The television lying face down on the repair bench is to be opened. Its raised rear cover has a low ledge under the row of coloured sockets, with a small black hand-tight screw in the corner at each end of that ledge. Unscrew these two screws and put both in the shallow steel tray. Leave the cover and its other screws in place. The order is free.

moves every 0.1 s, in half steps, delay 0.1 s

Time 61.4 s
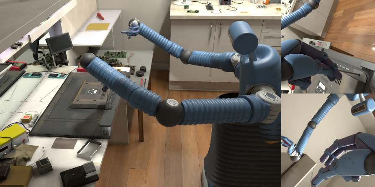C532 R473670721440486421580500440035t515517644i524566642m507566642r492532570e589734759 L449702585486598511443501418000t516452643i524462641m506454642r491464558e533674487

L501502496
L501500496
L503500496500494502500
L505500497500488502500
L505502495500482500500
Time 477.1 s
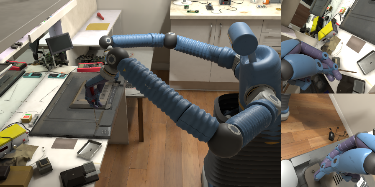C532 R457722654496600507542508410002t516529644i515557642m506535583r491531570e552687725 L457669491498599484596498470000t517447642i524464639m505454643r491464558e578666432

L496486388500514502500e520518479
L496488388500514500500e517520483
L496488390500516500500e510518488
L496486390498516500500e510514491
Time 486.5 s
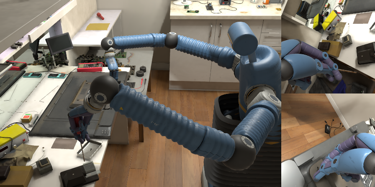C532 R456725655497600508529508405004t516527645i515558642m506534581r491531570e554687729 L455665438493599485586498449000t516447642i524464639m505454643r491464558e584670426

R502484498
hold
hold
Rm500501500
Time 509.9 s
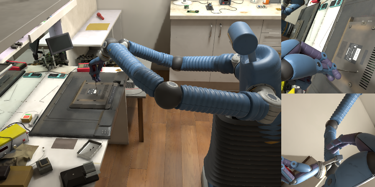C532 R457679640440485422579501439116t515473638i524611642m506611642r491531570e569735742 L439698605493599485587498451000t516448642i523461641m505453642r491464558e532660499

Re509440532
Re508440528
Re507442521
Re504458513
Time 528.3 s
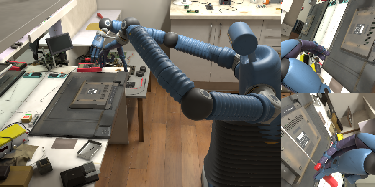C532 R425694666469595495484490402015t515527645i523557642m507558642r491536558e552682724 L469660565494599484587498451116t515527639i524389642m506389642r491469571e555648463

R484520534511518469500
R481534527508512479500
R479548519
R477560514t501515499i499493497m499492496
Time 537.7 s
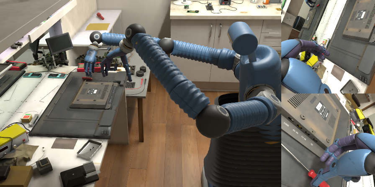C532 R416720675486599504473500404040t515514644i524569642m506568642r491531570e545689713 L475660538494599484587498451116t515527639i524389642m506389642r491469571e568655444

R537438512 L518496442
R550434527 L518496442e525516470
R559434538 L515496444e527514470
R559432536 L517494448
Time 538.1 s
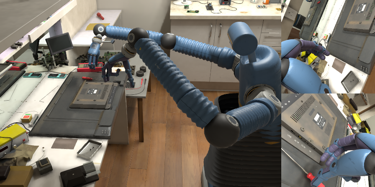C532 R425707679486599504473500404040t515514644i524569642m506568642r491531570e552684724 L479660525493599484587498451116t515527639i524389642m506389642r491469571e575658437

R557434534 L511498467
R552440531 L504500487
R535460524
R514484511
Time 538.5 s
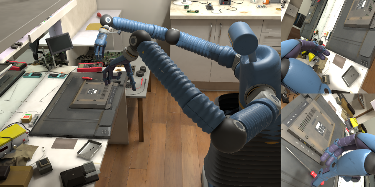C532 R435695685486599503473500404040t515514644i524569642m506568642r491531570e558681733 L480660521494599484587498451116t515527639i524389642m506389642r491469571e577660434

R504498501
hold
hold
L504494501
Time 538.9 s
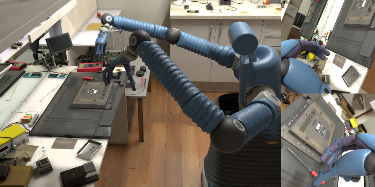C532 R435696685486599503473500404040t515514644i524569642m506568642r491531570e558681733 L480660521494599484587498451116t515527639i524389642m506389642r491469571e577660435

hold
R504496503 L502494500
hold
hold
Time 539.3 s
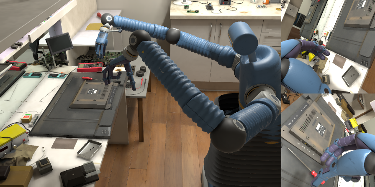C532 R435695685486599503473500404040t515514644i524569642m506568642r491531570e558681733 L480660521494599484587498451116t515527639i524389642m506389642r491469571e577660435

hold
hold
hold
hold
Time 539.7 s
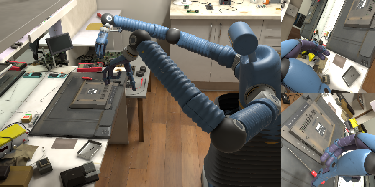C532 R435695685486599503473500404040t515514644i524569642m506568642r491531570e558681733 L480660521494599484587498451116t515527639i524389642m506389642r491469571e577660435

hold
hold
hold
hold
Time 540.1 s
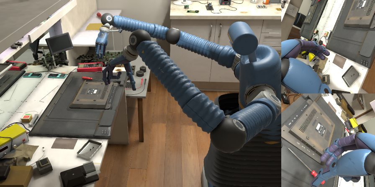C532 R435695685486599503473500404040t515514644i524569642m506568642r491531570e558681733 L480660521494599484587498451116t515527639i524389642m506389642r491469571e577660435

done
